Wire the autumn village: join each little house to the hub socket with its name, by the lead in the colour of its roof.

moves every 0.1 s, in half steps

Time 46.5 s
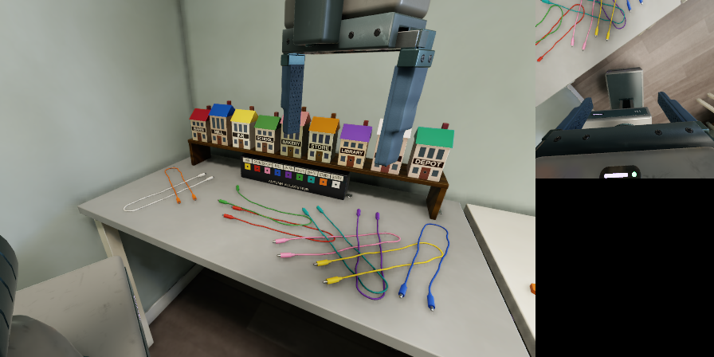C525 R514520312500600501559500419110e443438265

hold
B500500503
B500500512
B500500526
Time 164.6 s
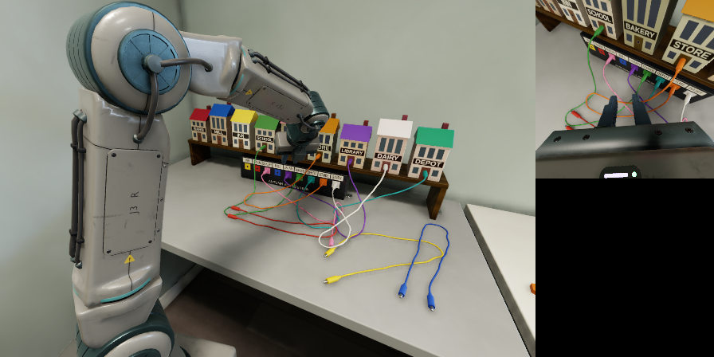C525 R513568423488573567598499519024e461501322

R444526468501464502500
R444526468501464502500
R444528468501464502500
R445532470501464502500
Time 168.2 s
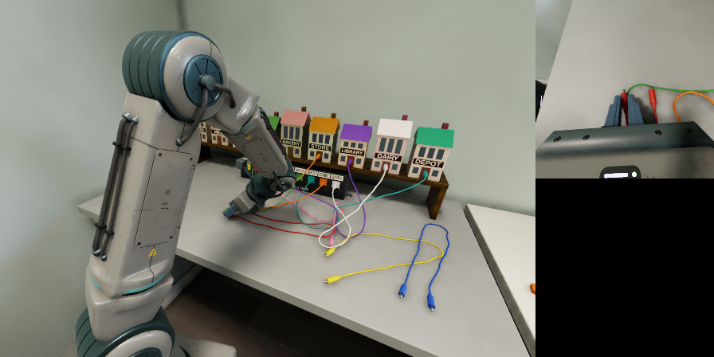C525 R467604407436570531543500590010e470506332

R439464493
R423462490500498497500
R414464489
R412466486499500498500
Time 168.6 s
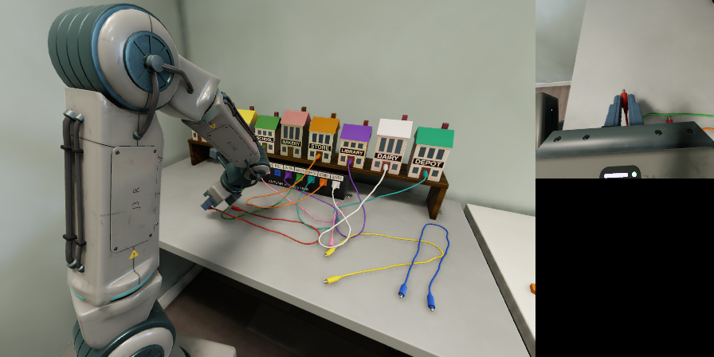C525 R450596404437572530542499591010e458501324

R411466484
R410466487
R410468487499498498500
R412470486
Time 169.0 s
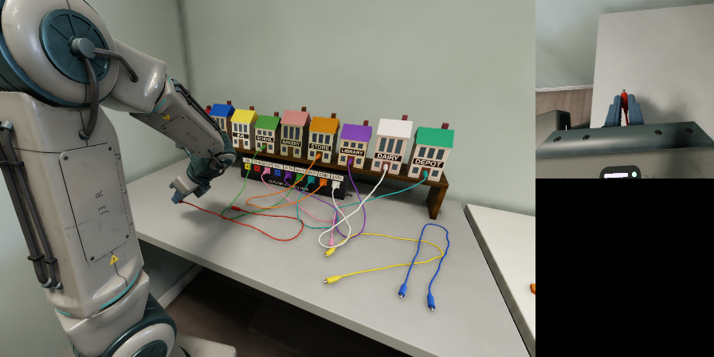C525 R431589401438573529542500591010e446499314

R412470486
R410470487499500498500
R409470485
R409470485
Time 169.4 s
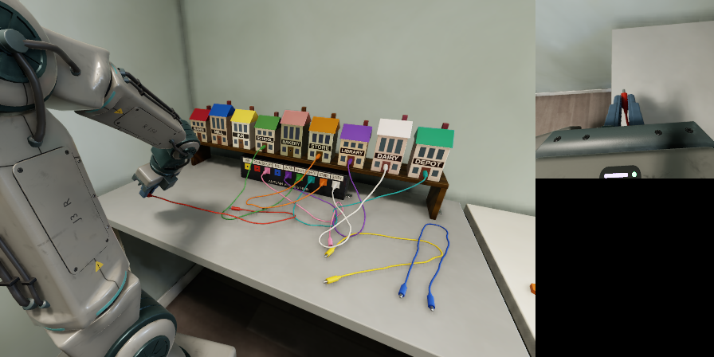C525 R411582398439574529542500591010e438499304

R411470484500500500500
R409470485499500498500
R410470487
R410470487500498500500
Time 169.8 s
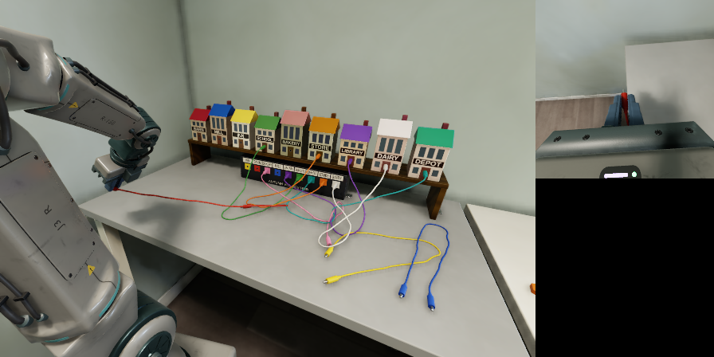C525 R391576395440575528542500591010e433500297

R409472485500498500500
R409472485499500498500e485502489
R412472486499500498500
R422474489
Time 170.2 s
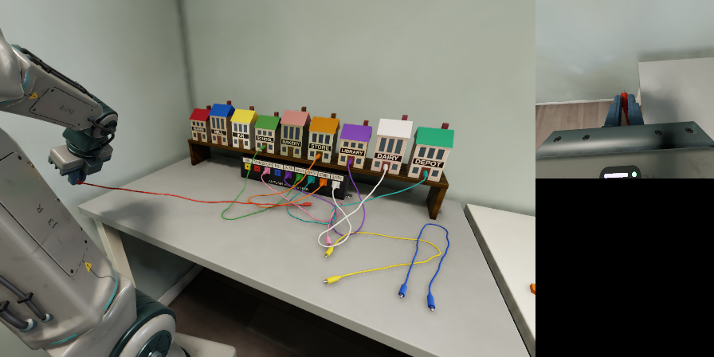C525 R371570392441576527542500591010e431501295

R433478491500498500500
R452484494
R471488496499500498500
R486492498
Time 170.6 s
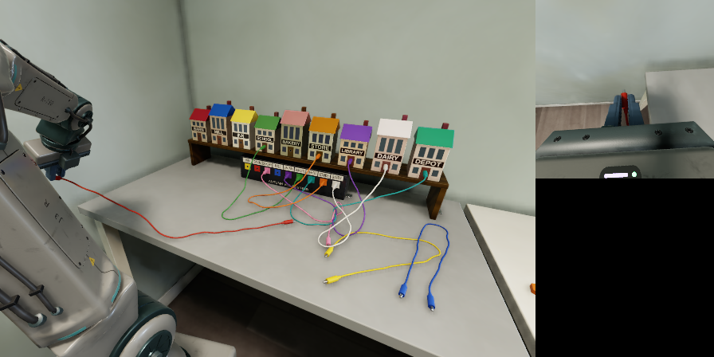C525 R362566390441576527541500591010e431501296

R496498501
hold
hold
hold
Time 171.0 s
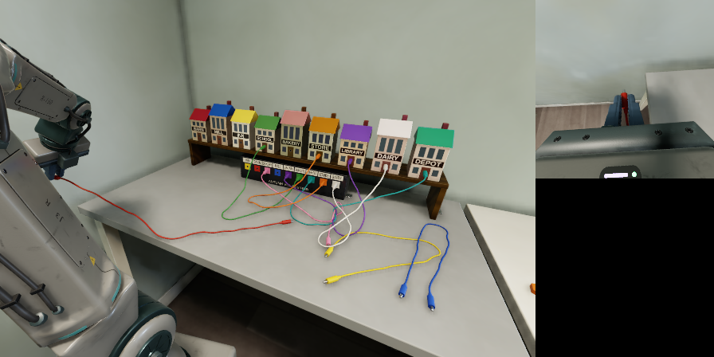C525 R362566390441576527541500591010e431501297

hold
hold
R509500513500504500500
R516500530500510500500
R527500549500516500500
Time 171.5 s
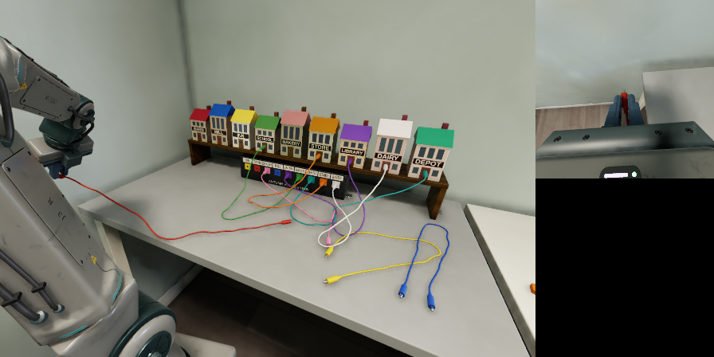C525 R364567394442576528544500590010e431500298

R535500564501520502500
R543500580501524502500
R547500589501526502500
R550500592503530500500
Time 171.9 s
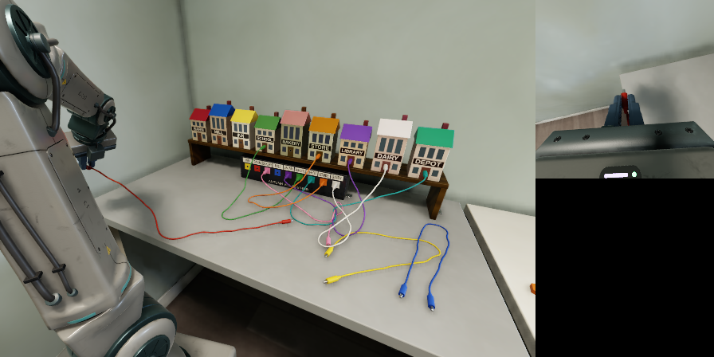C525 R372567410447576538559501581010e436499309

R551498594503532500500
R551498594501534502500
R551500594501536502500
R550500592503536500500
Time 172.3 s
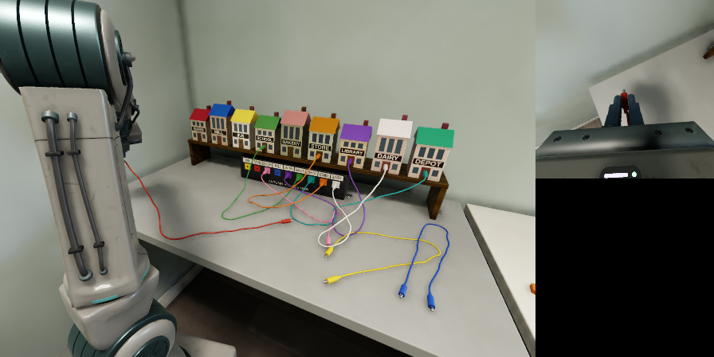C525 R383567430457575551577501564010e447500324

R548500591503538500500
R550502592504540502500
R550502592503540500500
R551502594503540500500
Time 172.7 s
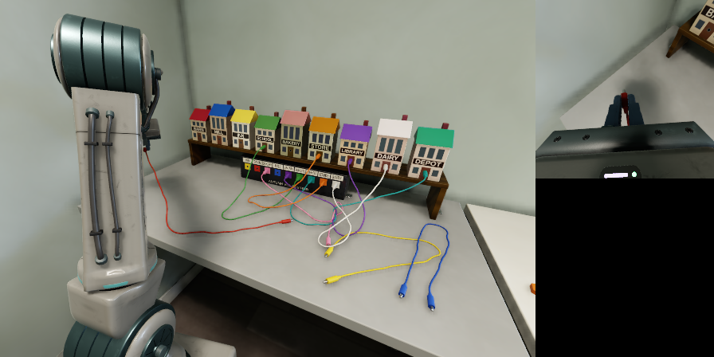C525 R394567451473574562592501539010e448503337

R552502593503540500500
R550502589503540500500
R548502586504540499500
R546502583504540499500
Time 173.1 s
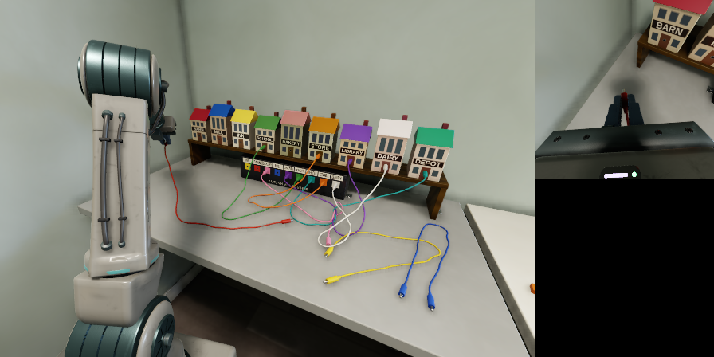C525 R405568470492573568599501511010e443509351

R542504578503540500500
R540504572502540499500e473542563
R537506567503540498500
R533506562504540499500
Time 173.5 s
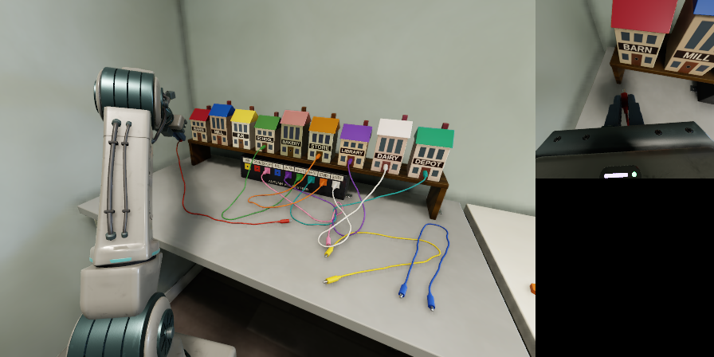C525 R413569487513572569598500481010e437518364

R528508554504538499500
R521508541502532499500
R514506527502524499500
R506502513502512499500
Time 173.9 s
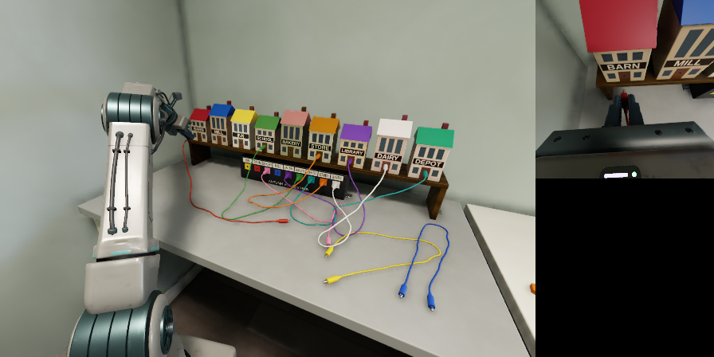C525 R418571496530571564591500458010e430528375

R502500503
hold
hold
R508500511
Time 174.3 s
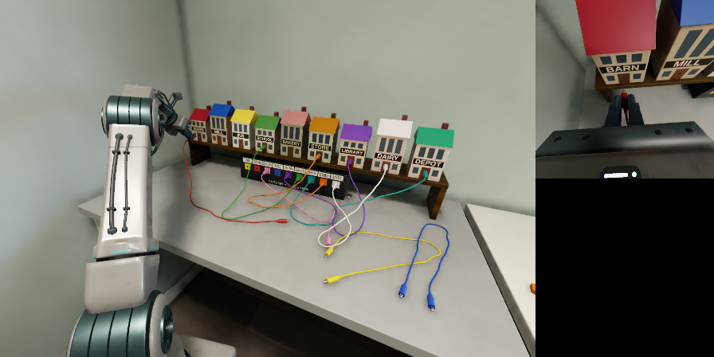C525 R418571497531570564590500457010e430529376

R514500524
R514502527
R511500519
R509498516
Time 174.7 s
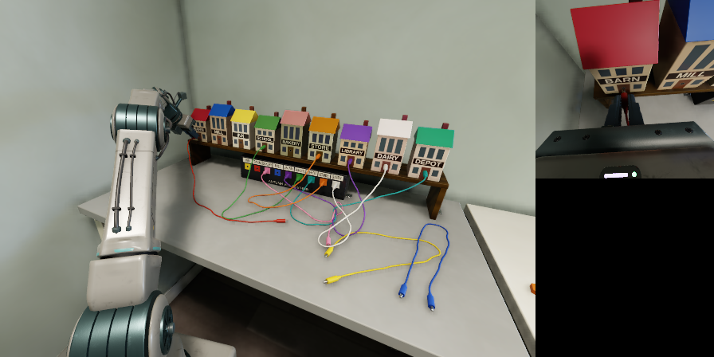C525 R421571501531570564590500457010e430533380

R509500516
R512500521503500500500
R517502525504500499500
R514502520
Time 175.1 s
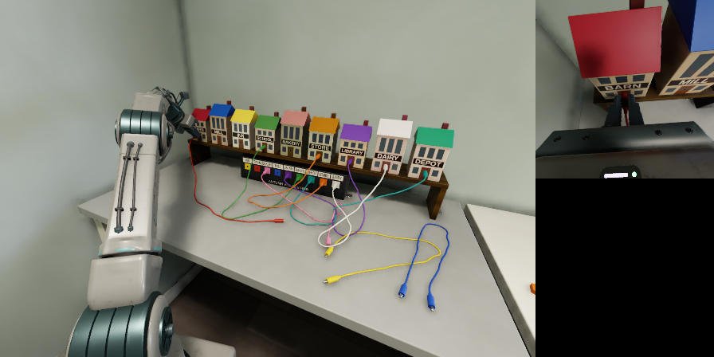C525 R422571504530570564590501457010e430537383

R513502515
R513502515
hold
R512502514
R507500507503502498500
R502500499502502499500
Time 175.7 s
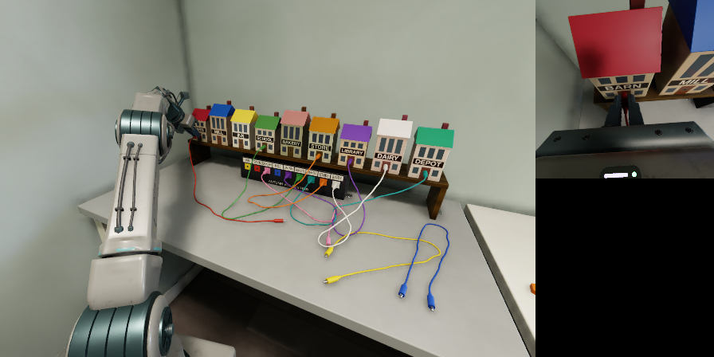C525 R422571504530571564590501457010e430537383

R499500498
R502500499
hold
R502500499
R502500499500500500514
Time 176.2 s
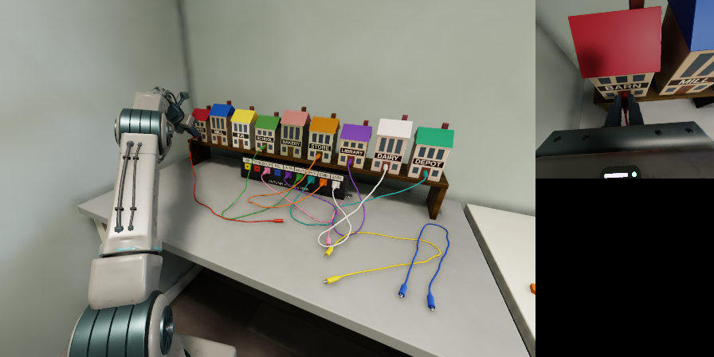C525 R422571504531570564590501456010e430536382

hold
hold
R497498500
R498498497
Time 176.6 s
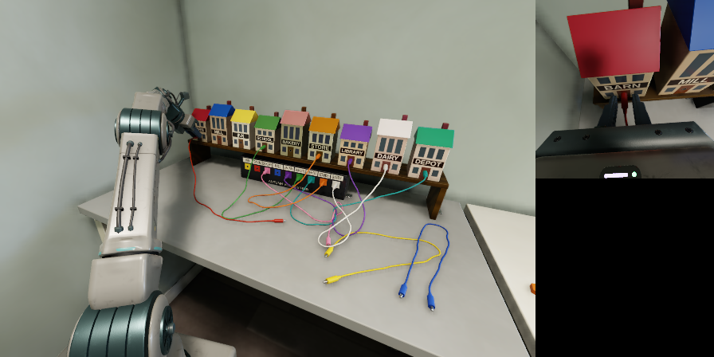C525 R422571504530570564590501456024e430536382

R499490488500504500500
R500482476500510500500
R510478454498514501500
R527480437498518501500
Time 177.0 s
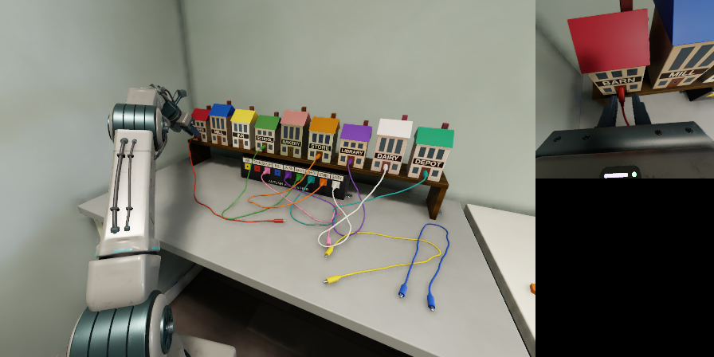C525 R422568498534571562587501451024e429531378

R547482424498520501500
R555490418497520500500
R562496418497522500500
R566500420497522502500
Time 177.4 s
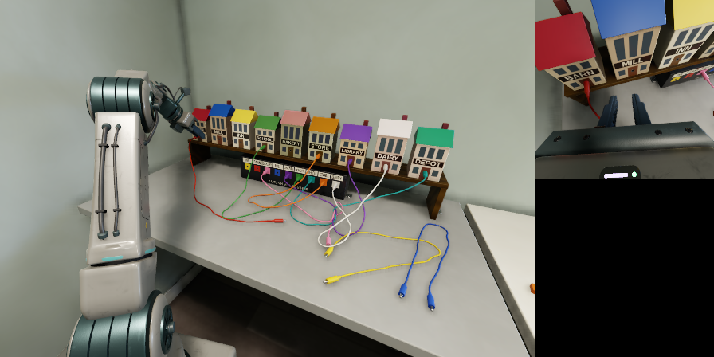C525 R434566481543571556579500438024e433518364

R567504422497520502500
R570504422498520501500
R567506422498520501500
R566508423497520502500
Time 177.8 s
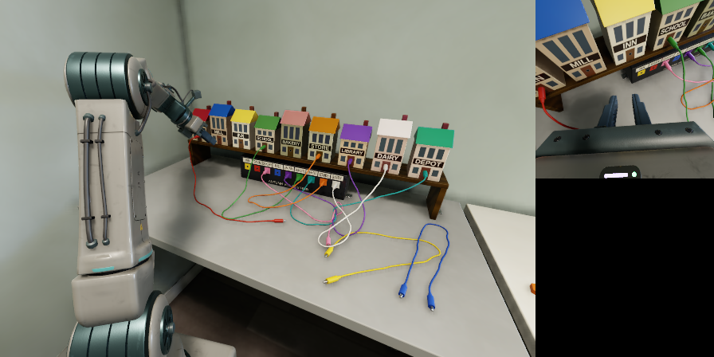C525 R448567464550572548569501427024e437510351

R568510423497520502500
R569512425498520501500
R569512425498522501500
R568512426498522501500
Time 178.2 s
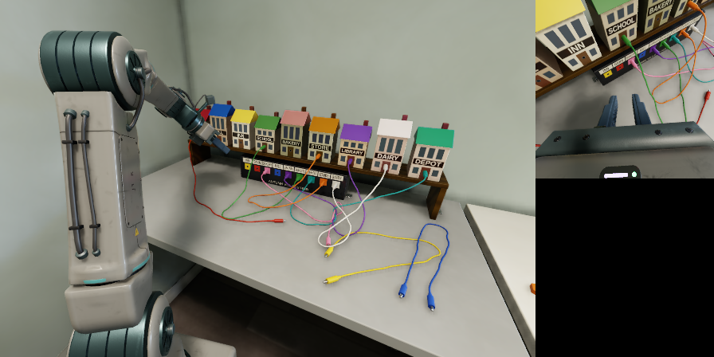C525 R463569448555574539557501418024e441504340

R569516425498520501500
R569518425498520501500
R571518426498520501500
R569520428498520501500
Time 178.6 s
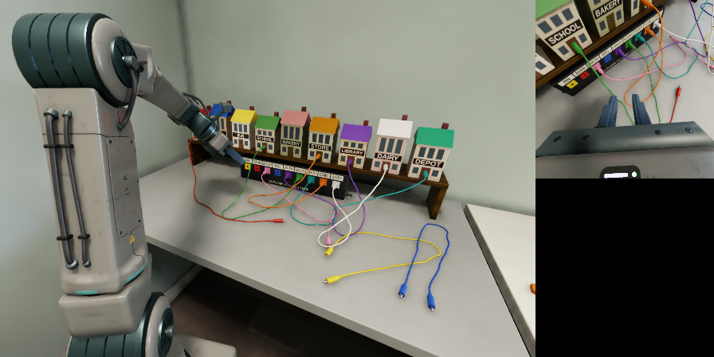C525 R479573431560574530544501410024e444502330

R569524428498520501500
R567528429498520501500
R567532429500522503500
R566538430500520503500
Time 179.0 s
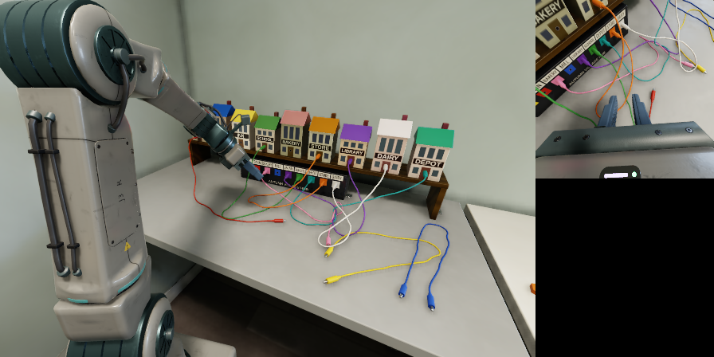C525 R492578418563575521531501405024e446500324

R562548435498520501500
R555556442498520501500
R541562457500520503500
R525560473500520503500
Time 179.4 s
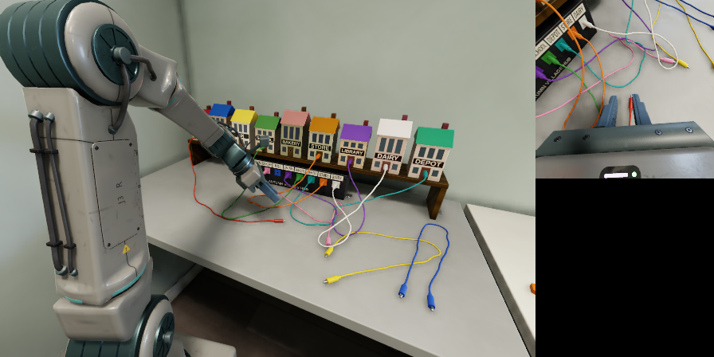C525 R505591403564576510515501401024e448500325

R511548488498520501500
R503532498498518501500
R500514500500512500500
hold
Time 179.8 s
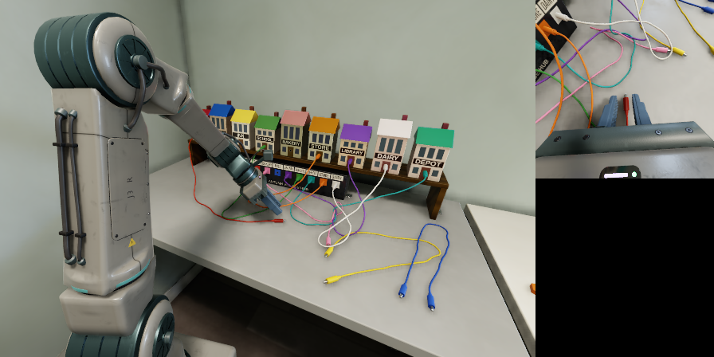C525 R507598402564577501502500400024e448502332

hold
R500500500
R500502500
R500512500501502502500
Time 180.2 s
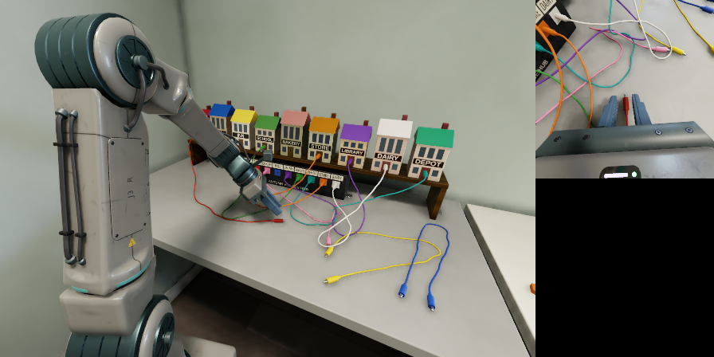C525 R507599402564577501502500400024e448502332

R500524500501504502500
R500534500
R500534500500502500500
R500528500
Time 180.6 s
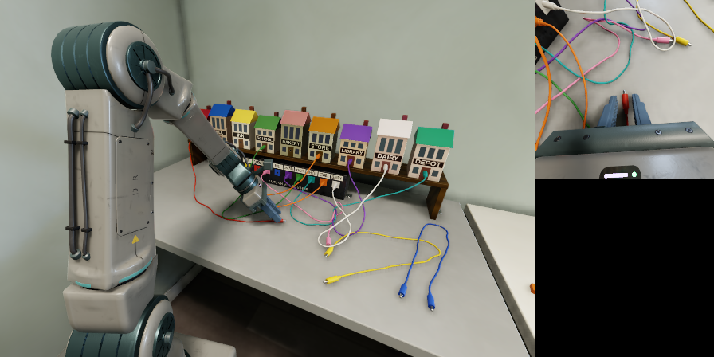C525 R507605402564577500499501400024e449503337

R500522500
R500512500
hold
hold
R500500500500500500476
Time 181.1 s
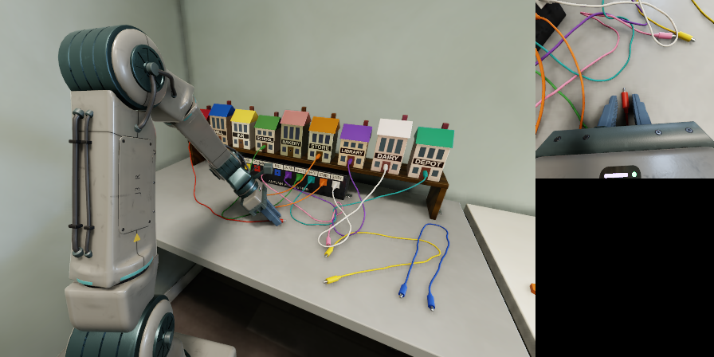C525 R507608402564577500499501400024e449504339

hold
hold
hold
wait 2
R498484501500496500500
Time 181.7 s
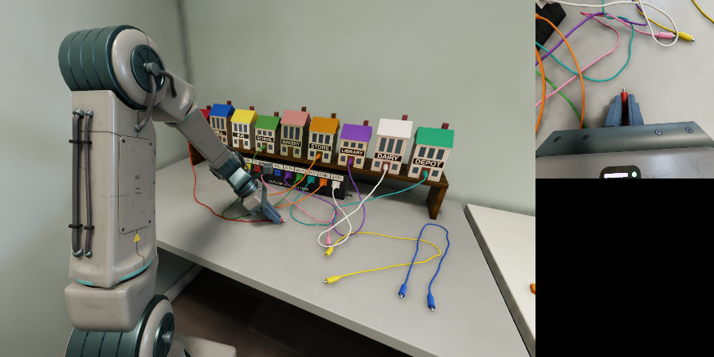C525 R507607402564577500500501400010e449504339

R495468503500490500500
R487448509500480500500
R478436518499472498500
R465428530499468498500
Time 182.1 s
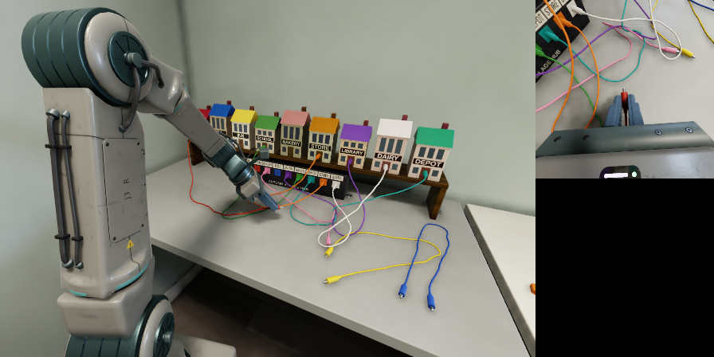C525 R503595405563577511516500401010e448501329

R451430541500466500500
R444438553500466500500
R441448563500468500500
R441462573502468499500
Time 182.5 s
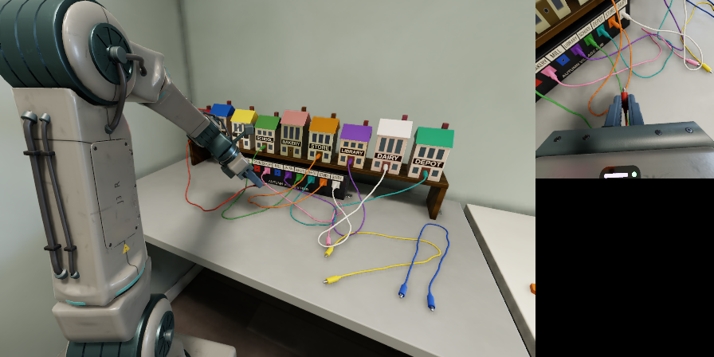C525 R491583417559577526540500408010e447500322

R442476577502466499500
R448492583500466500500
R457504589500468500500
R467518593502468499500
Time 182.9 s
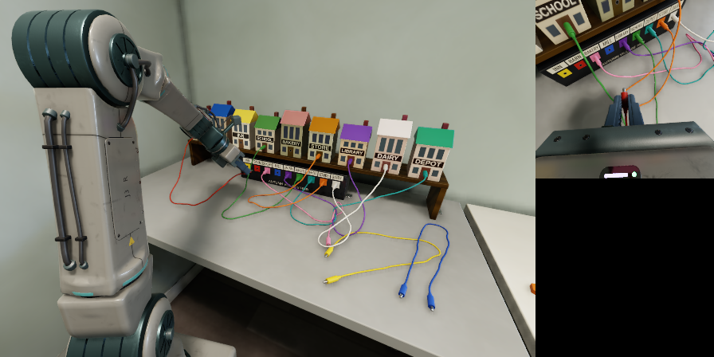C525 R480582435551576540561500421010e445501330

R479530593502466499500
R494540589503466500500
R506544586503466500500
R514542573502466499500
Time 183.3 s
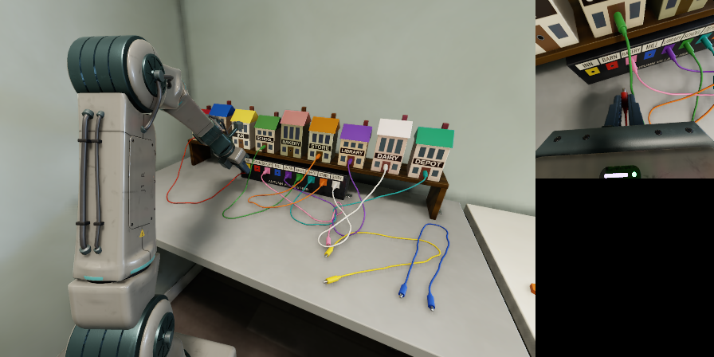C525 R479589452541576551577500437010e447506344

R518536558500468500500
R520524540501472502500
R517514525503476500500
R508506511502486499500
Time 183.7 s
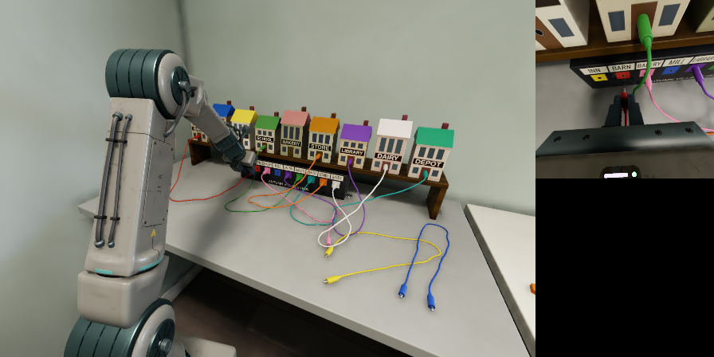C525 R483595462529575559590500456010e453509351

R502502503500496500500
hold
R502500499
hold
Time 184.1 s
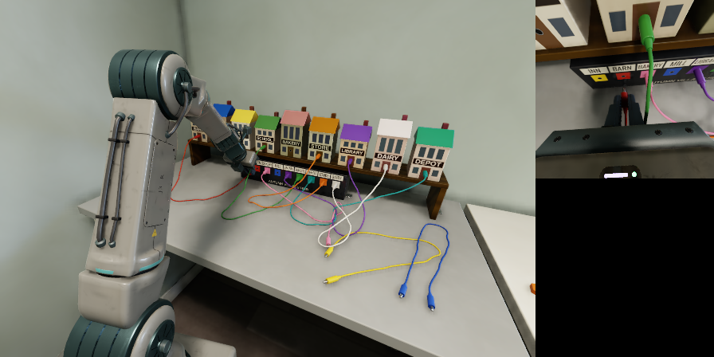C525 R483595463528575559590501456010e454509351

hold
R508500511
R512500524
R513502525e520512518
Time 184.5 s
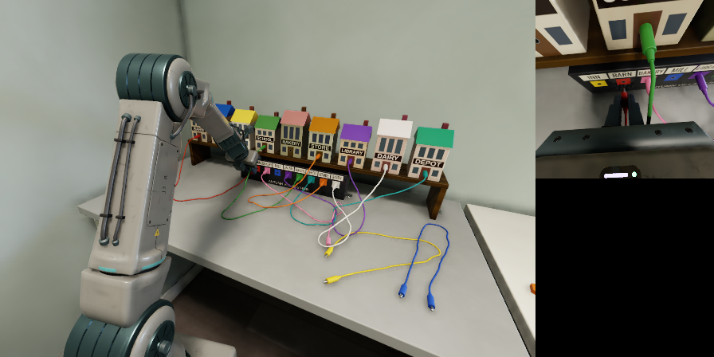C525 R484595466529576559590500456010e455511353

R511500519e517510515
R510498515
R507500517
R509500520502500499500
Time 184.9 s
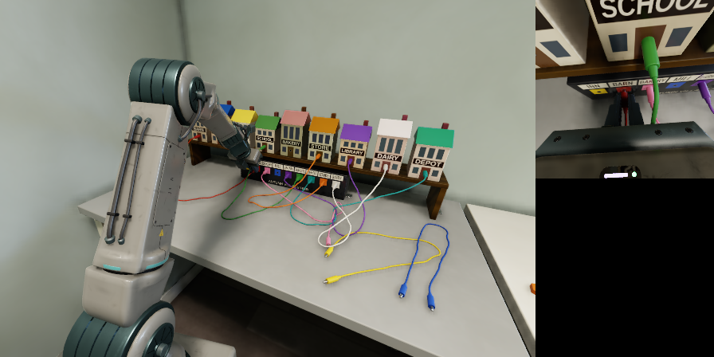C525 R486595469528576559590500456010e458512356

R514500524
hold
R511500516
hold
hold
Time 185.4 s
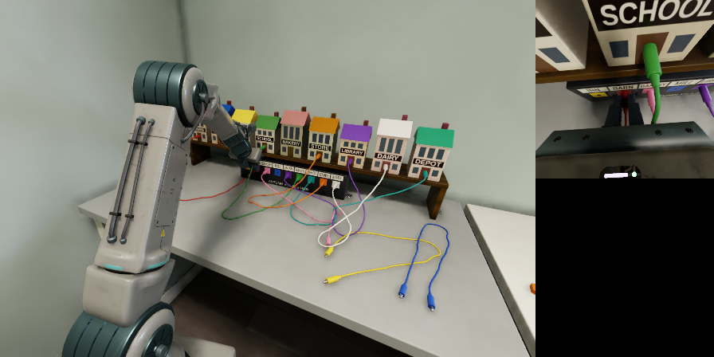C525 R486595470528576558590500456010e459513357

R505500507
R502500499503500500500
R500500497
hold
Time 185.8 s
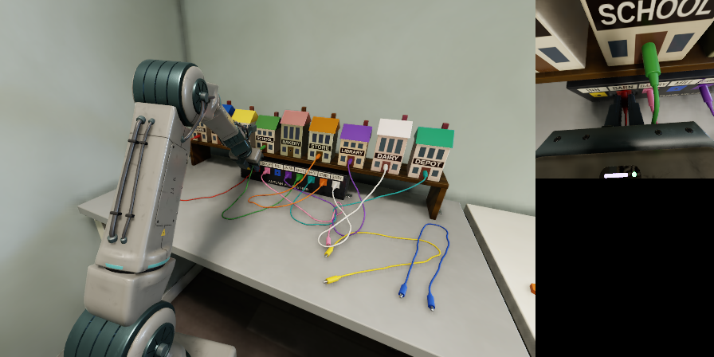C525 R486595470528576559590501456010e459513356

R499500498
hold
R499500498499500498514
hold
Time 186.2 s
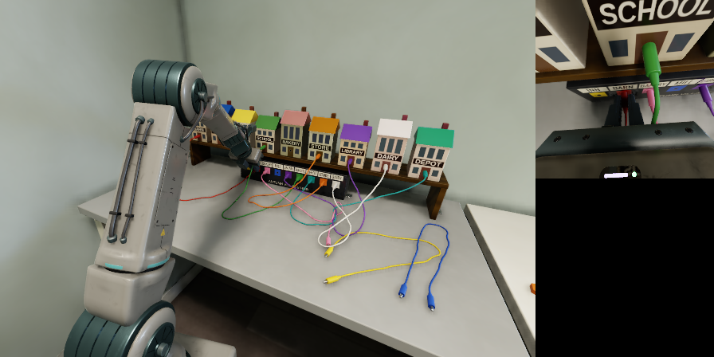C525 R486595470528576559590500456023e459513356

R499500498500500500500
hold
R499498498
R498490490500504500500
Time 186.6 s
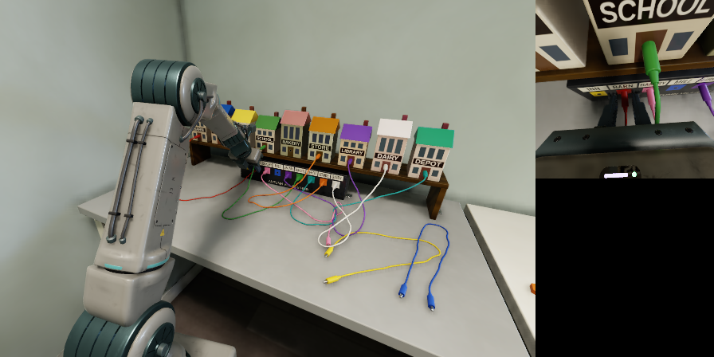C525 R486595469529576559590501456024e458513356

R497476478500510500500
R498462462500516500500
R502452447498522501500
R507448437498526501500
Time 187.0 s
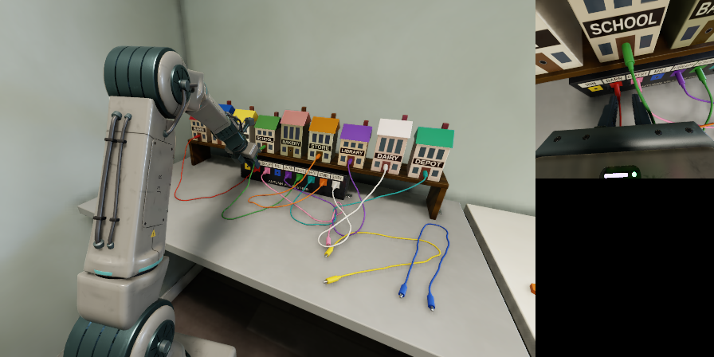C525 R486586460536576554583501444024e454509349

R514448429498528501494
R522452426498530501500
R526456428498530501500
R530460431497532500500
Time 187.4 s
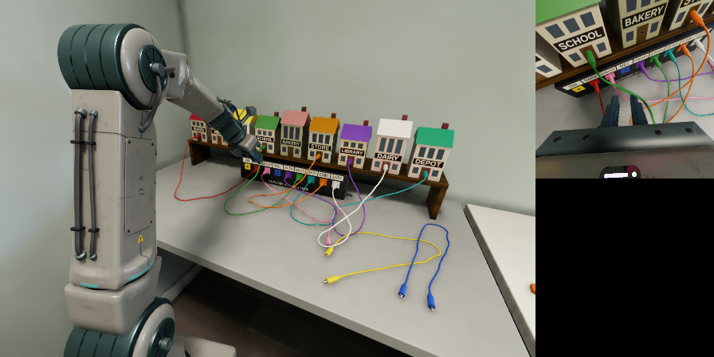C525 R491576444546577545569501427018e450503337

R532464431497534500500
R534468433500536500500
R535470434500538500500
R538474435498538501500
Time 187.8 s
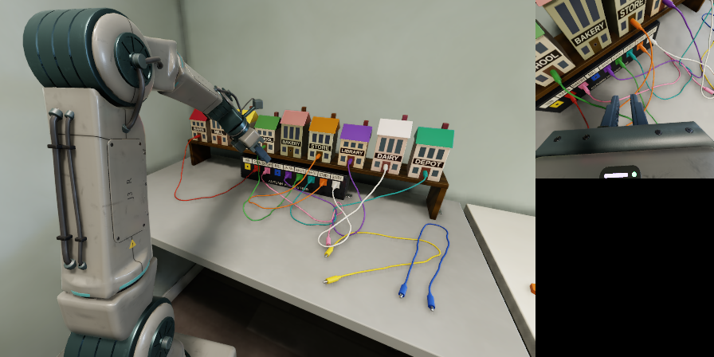C525 R498569430556577530547501411018e449501329

R540478438498538501500
R541480440498540501500
R541484440498540501500
R540486443498540501500
